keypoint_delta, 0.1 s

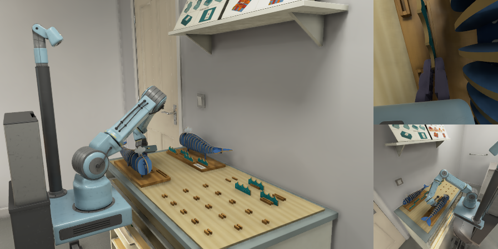R -235 503 1559, 21 87 -45, -86 -5 -50, 5. Base. Camera 1362, 0 19 98, 100 2 0

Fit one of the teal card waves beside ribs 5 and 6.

R507487496489506508497506513 B500500500
